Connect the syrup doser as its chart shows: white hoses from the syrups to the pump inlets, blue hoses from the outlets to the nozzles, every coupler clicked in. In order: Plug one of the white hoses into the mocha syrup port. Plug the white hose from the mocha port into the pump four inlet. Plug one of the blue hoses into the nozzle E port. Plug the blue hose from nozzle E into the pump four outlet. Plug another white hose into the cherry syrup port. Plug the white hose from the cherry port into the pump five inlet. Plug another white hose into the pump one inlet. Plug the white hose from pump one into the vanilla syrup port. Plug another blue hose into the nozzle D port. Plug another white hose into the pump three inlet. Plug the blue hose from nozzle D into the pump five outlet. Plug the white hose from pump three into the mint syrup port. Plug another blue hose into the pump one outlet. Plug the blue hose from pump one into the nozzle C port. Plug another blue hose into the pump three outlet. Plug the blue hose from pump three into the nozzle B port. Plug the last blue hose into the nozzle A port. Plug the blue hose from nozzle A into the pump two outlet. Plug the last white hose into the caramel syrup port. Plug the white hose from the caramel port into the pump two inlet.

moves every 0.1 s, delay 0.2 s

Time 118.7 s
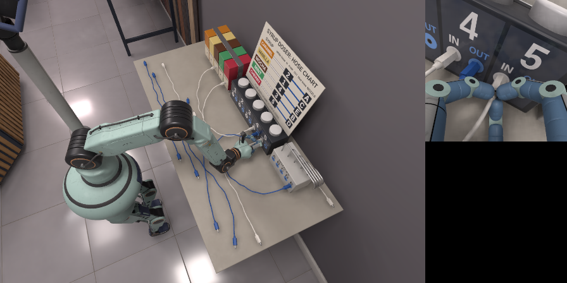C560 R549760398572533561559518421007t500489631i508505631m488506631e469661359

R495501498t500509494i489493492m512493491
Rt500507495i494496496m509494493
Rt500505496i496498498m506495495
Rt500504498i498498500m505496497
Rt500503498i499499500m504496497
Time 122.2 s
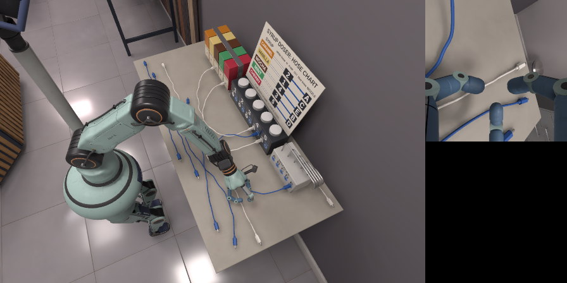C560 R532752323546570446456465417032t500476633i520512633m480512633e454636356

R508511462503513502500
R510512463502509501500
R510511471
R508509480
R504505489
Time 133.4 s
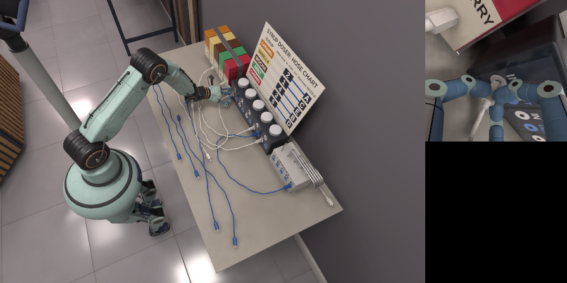C560 R518760471581547536556456430009t500485632i505502627m486508633e440656414

R495502498500500498500
R491505496501499497500i502501500
R491505495501499497500t500500499
R492504496501500497500t500506500i503502506
R496502498
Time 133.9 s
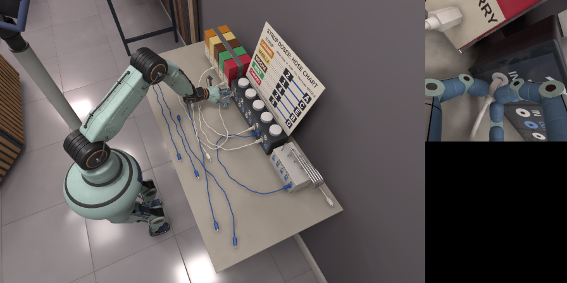C560 R516761471582545537556456430013t500482632i506503627m484510633e439656415

R500501500
R502499500t500501499i499500500m503498498
R502499500t500505496i493496495m511494494
R504499501t500510493i487493490m516490489
R505499502t500512492i486492488m516490488
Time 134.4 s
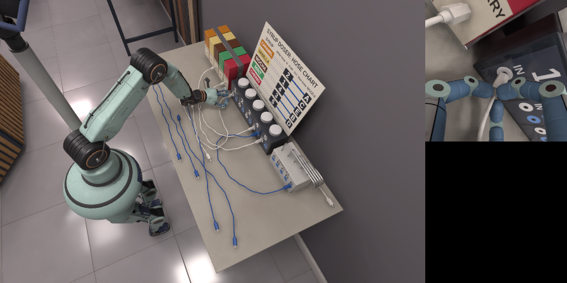C560 R514761469583542537555455429010t500488632i508504631m484509632e439657415

R508498503t500508495i490494493m511493492
R511498504t500509495i490494493m512493492
R514499505i492495495
R515498505t500509495
R514498505m512494492
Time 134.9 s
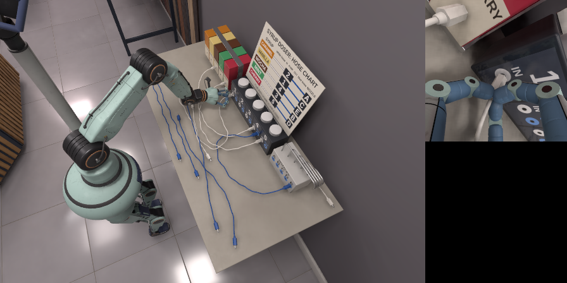C560 R515761470583543537555455430003t500489631i504502627m488506630e439657415

R513498504
R513500504m513494492
R513502503t500510495i492495495m514494491
R512504503t500511494i491495494m515493490
R511504503
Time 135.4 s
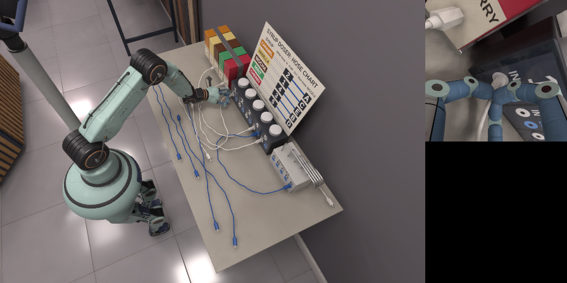C560 R516760471582543537555455430004t500488630i503502627m487506631e440657415

R506503501t500512494i490494494m515493489
R501501499
R498501497
R496501496
R496501497500500500500t500510494i492495495m513493491
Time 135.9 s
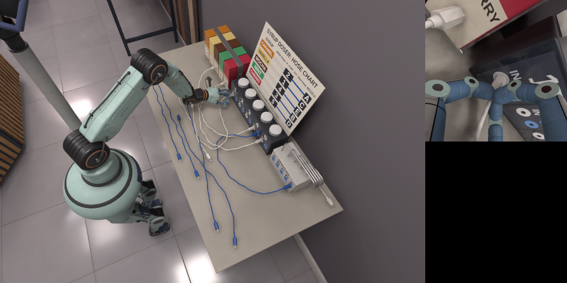C560 R516761471583542537555455430003t500489631i503502627m488506631e440657415

Rt500508495i494496496m510494493
Rt500506496i495497498m508495495
Rt500505497i497498499m506496496
Rt500504497i498498499m505497496
Rt500500498i502501500m501499497
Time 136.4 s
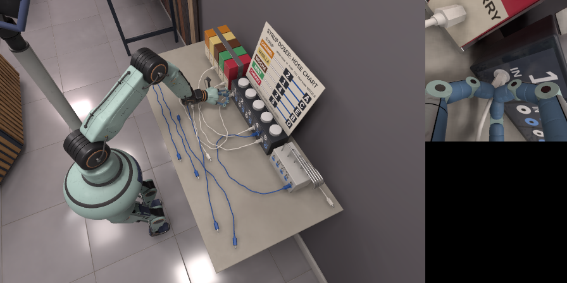C560 R515761470583542537555455430002t500489633i504502630m489507633e439657415

R500499500t500492501i510506502m494502499
R498494499t500487500i516509502m490505500
R493488497t500488501m490505502
R485483493500499500500
R478481490500497501500
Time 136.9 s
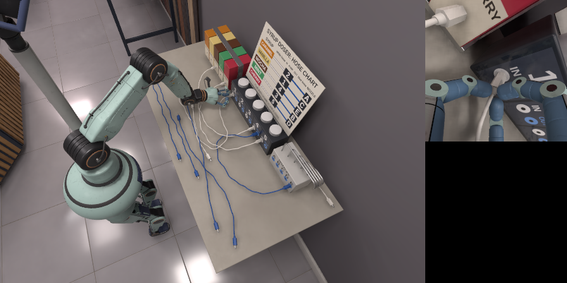C560 R514760470583542537555455430015t500483633i511507632m486508631e439656415

R475485489499492502500i502501500
R476491488498487504500
R480495489497483505500
R483497490496482505500
R484499491496482505500
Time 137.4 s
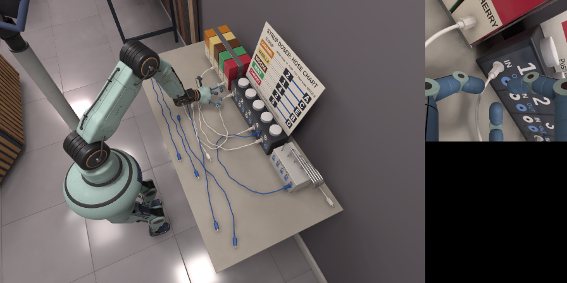C560 R503752464577545546564456437031t500476633i521512632m480512633e435644409

R485499491496483504500
R485499491496483504500
R485499491496482504500
R485500491495482504500
R486500492495482504500
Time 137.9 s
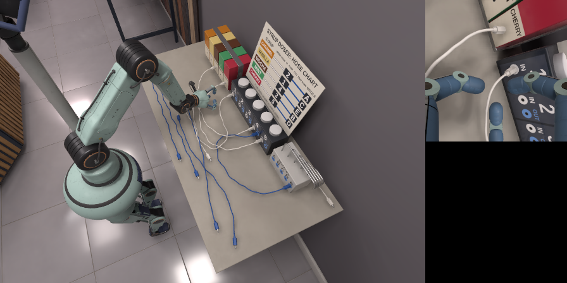C560 R494751460556554563583458463032t500476633i521512632m480512633e437636398

R485500492495482503500
R485501492495482503500
R486501491494482503500
R486501492494482502500
R485501492494482502500
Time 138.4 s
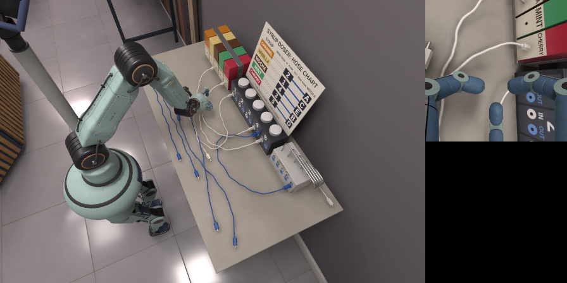C560 R484751456530563572592461496032t500476633i521512632m480512633e439632390

R485501492494482501500
R485502492494483501500
R484504492495483501500
R482507491495484501500
R481511490495486500500
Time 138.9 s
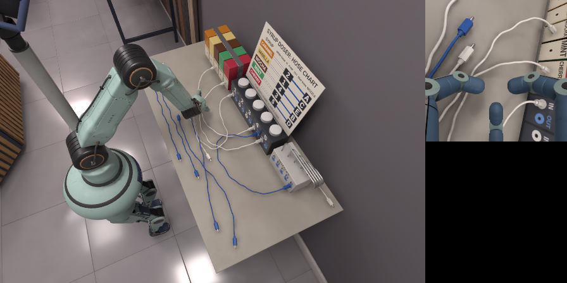C560 R475752451505571570589464530032t500476633i521512632m480512633e439630386

R486516493497491500500
R492517496
R498511498499499500500
hold
hold
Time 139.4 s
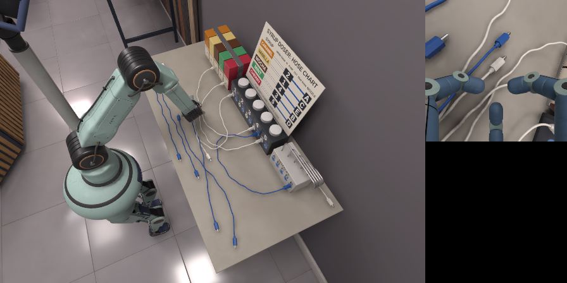C560 R467759447491575566581467549032t500476633i521512632m480512633e442633386

hold
R499503509
R497507517501499500500
R496511523
R496513526502499501500
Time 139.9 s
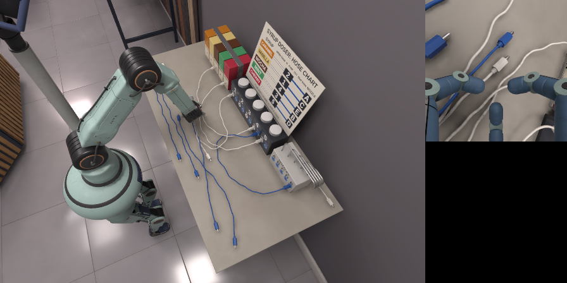C560 R467760448491575565580467549032t500476633i521512632m480512633e442634387

R497515522
R498517516
R499516508
R500514503
R500509500
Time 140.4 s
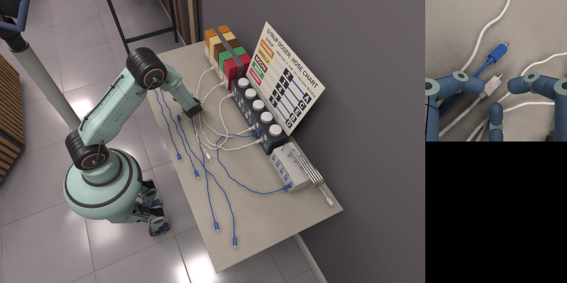C560 R465767459489574566580467550032t500476633i521512632m480512633e444641396

R499507501t500507500i495497500m503497501
R500508501t500512500i490494500m508493501
Rt500512500i490494500
R500507502t500500499i498499499m499496499
Rt500502498i496498497m502493497
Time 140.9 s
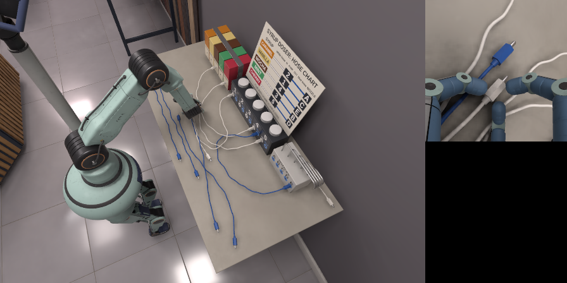C560 R465770459490575566580467550022t500482632i517510633m485513632e445643397

Rt500503498i495498497m504492496
R499506502
R499505502
R500503502i499499499
R500498502
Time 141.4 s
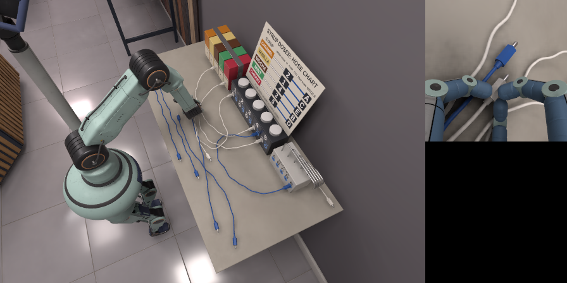C560 R465771459490575566580467550010t500486631i509505630m490512631e445644397

R500492502
R500485501
R500480500t500503499i499499500m501497500
R500479500
R500480500t500500502i502501503m499500503
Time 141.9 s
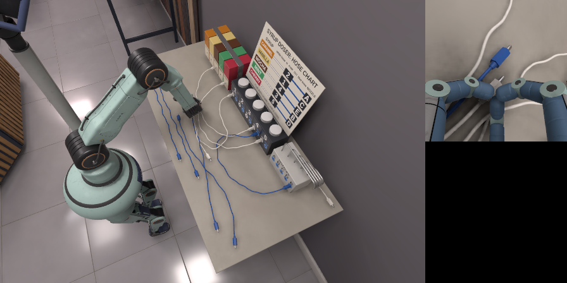C560 R465767460490574566580467550004t500489631i508504629m492505629e444641396

R500488500t500499501i501501502m499500502
Rt500498502i503502503m498501503
Rt500500501i501501502
hold
hold
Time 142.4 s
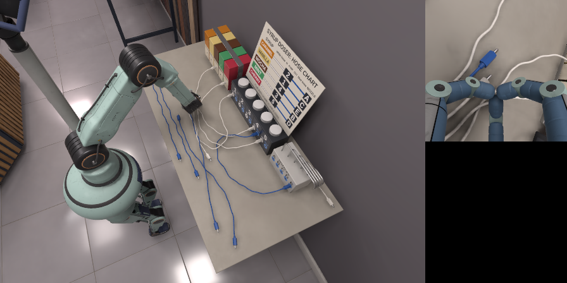C560 R465760460489574566580467550005t500489632i509505632m491505632e440636393

R501500492t500495500i504502500m496503500
R503500484499500500500t500486501i511506500m489507500
R504500478i511506500
R503500477499500500500t500492500
R503501480
R502501485499500499500
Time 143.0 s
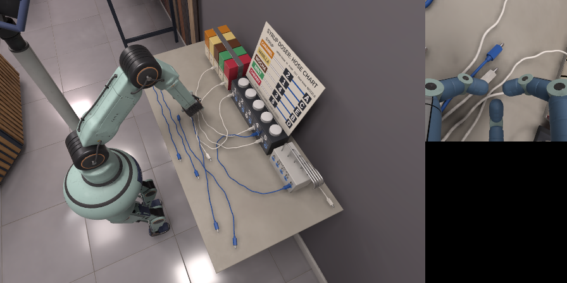C560 R466759454490575566580467550025t500478633i517510633m483510633e441635390

R501500493
R500500498499500500500
hold
hold
R500506506500499500500
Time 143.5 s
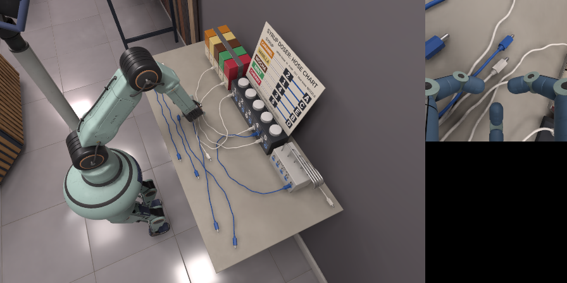C560 R467760448490575565580467550032t500476633i521512633m480512633e442634387

R500513511501499500500
R499519513501499500500
R499521511501499500500
R500518506
R500514503
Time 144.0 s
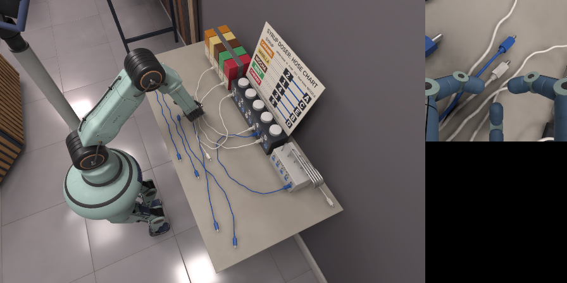C560 R467765451489575565579467551032t500476633i521512633m480512633e445638390

R499508507
R497504513
R497503517
R497503518m498499501
R497502518t500498501
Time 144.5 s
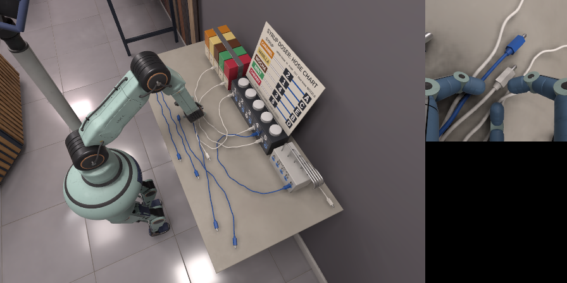C560 R466770455489575566579466552031t500477632i521512633m481513632e447643394

R497502518
R497503518m498499501
R497503518t500498502
R497503518m498499501
R497503516
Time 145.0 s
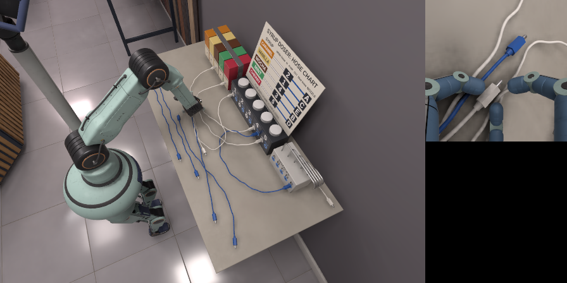C560 R465770464489575565579466552031t500477632i521512633m480512632e444644399

R498503504
R501503492m498500502
R502503484
R502503481
R502504484t500497502
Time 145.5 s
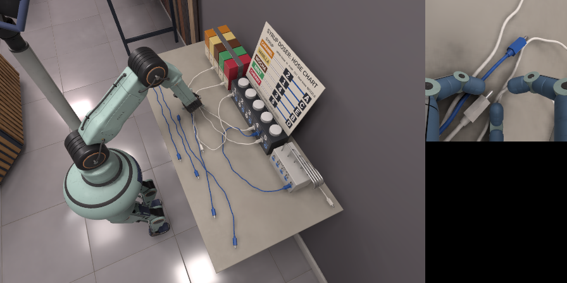C560 R464770467489575565579466552031t500477632i521512633m480512632e443645401

R502506490t500504501i494497500m503496501
R501506495t500511500i489494499m509493500
R500507497i489494500m509492500
Rt500499500i498499499m501496499
Rt500501499i496498497m504494496
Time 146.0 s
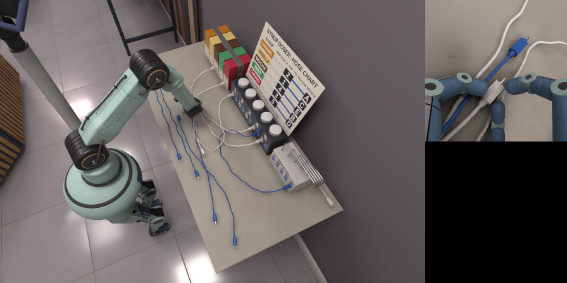C560 R465771461489575566579466552022t500482632i517510633m484512633e445644398

Rt500503498i495497496m506492495
hold
hold
R499502500
R499497500
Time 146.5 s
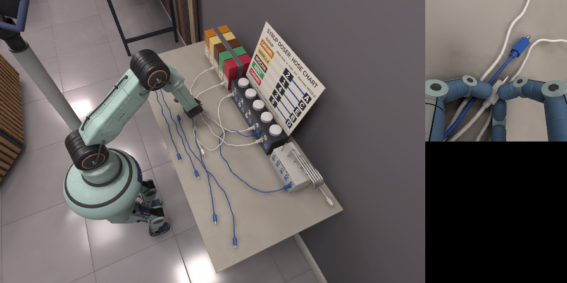C560 R466771460489575565579466551011t500486631i509505630m488512633e446645398

R499491500
R500484500
R500479500t500503498i500500501m504494496
R500478500
R500481500
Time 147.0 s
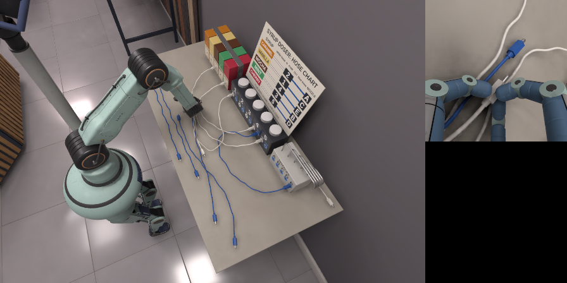C560 R465767460489575565579466552010t500485632i508504629m489510633e444642396

R500489500
hold
hold
R499490508501502501500t500504498i499500500m505494496
R497479515502504501500t500506496i496498497m508492493
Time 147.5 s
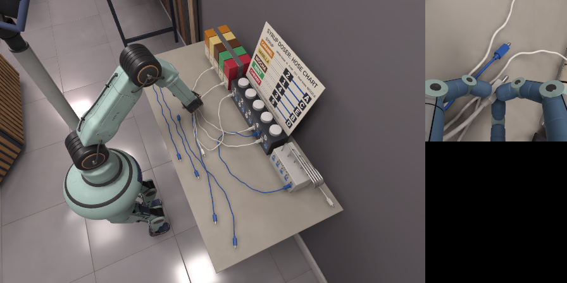C560 R465760460489575566579467552010t500485633i508504630m488510633e441636394

R495473519505509500500t500508495i495497496m510491492
R494472520507514500500
R494474518508517500500i497498499
R495477517508518500500i499500501
R495479516508518499500t500508494m509490491
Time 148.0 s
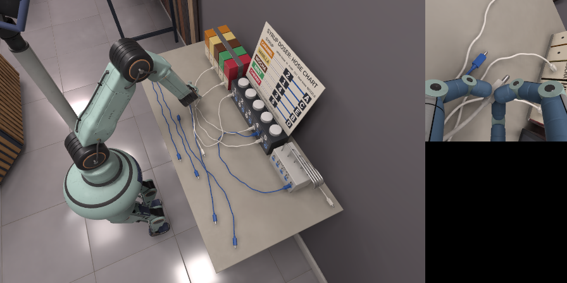C560 R464749468497570571585465539008t500485633i505503627m489510634e434630394

R495478516507518498500t500508495i501501503
R496479517506518498500t500509494i500500502
R496479519505519499500i500500503m509489491
R497481521504519499500t500510493i499500502m511488489
R499483524503519499500t500509494i501500503m509489490
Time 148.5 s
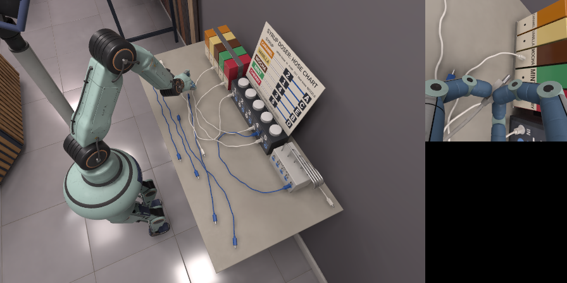C560 R462737477523560576592460504007t500486633i504502626m490510634e422623395

R501487525502519499500t500510493i500500503m510488489
R501492525501518499500t500511492i499500502m511487488
R503495526500518500500m512487487
R504498527499518501500
R505501528499518502500i500500503m511487487
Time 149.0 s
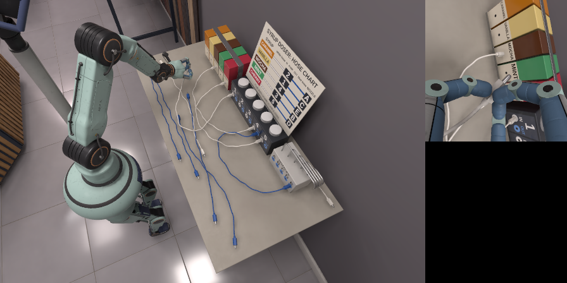C560 R462729489549556566586459471006t500486633i504502626m490510634e412623401

R506503528499519503500t500510492i501500504m511487488
R506503528498519503500
R507504530498519504500i503501505m510487488
R509508535498518505500i503502505
R511513540498516504500t500508494i506503507m506488491
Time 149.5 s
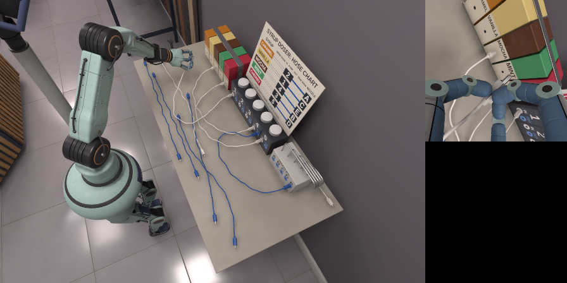C560 R465729504566560545574460445006t500485633i503502626m490510634e407632415

R513521542499509503500m507488491
R515529540500503501500t500509492i505503506m508487489
R517538534501501500500t500510492i503502505m510486488
R517544528t500511491i500500503m511486487
R518543522t500512491i498499502m512486486
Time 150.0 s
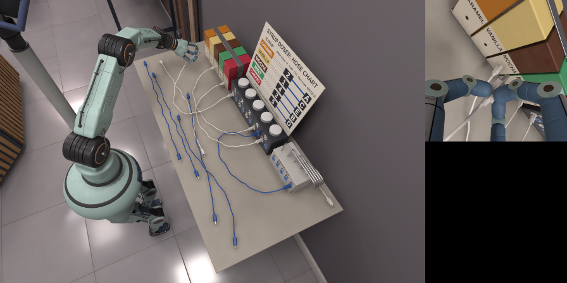C560 R471739524570566527562463431008t500485633i506503628m489510634e408656432

R519539517i498499501
R517528511
R514520507
R509510504t500510492i501500503m510487488
Rt500509493i502501503m509488489
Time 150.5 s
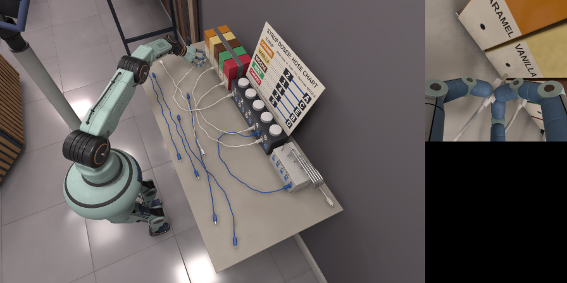C560 R479760536570566527562463431008t500485633i506503629m489510634e412688440

hold
hold
R503499503501505499500
R505499503502507499500
R503502500t500510492i499499501m510487488e498539499
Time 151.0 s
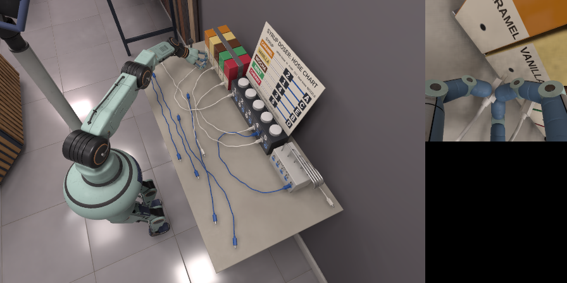C560 R481762537570566528562463431009t500485633i507504629m489510634e413694441

R504501499501501500500i499499501m509488489e501517499
R503504497e502509500
R504500500t500509493e502505500
R503503501501500496500e500501502
R503495503503501492500e498484503
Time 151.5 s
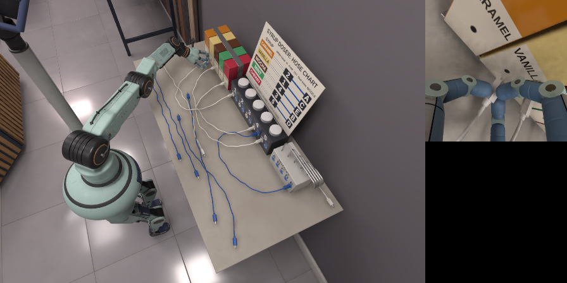C560 R483762537572565525557465426009t500485633i508504630m489510634e412708440

R501497502504500491500t500510493i498499500m510488489e498477504
R502496502504500491500i499499500m510489489
R503499500503500492500i498498498m512488488
R504496501503500492500t500511492i496497498m513488487
R505497501503500494500t500512491i495496496m514487486
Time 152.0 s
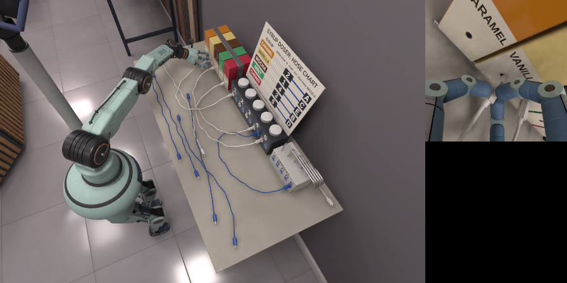C560 R484762538579555527553462424010t500485633i507504631m488509634e411703441

R507499501502500496500
Ri496497497
Ri497498498
hold
hold
